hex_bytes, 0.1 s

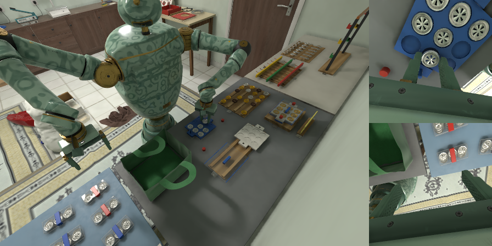R -367 526 343, 0 100 0, -73 0 -68, 110. L 80 716 690, 0 100 0, -89 0 46, 33. Base. Camera 741, -4 73 68, 100 6 0

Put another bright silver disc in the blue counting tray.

8008008008008008000008007FD824800800800BCD800800800
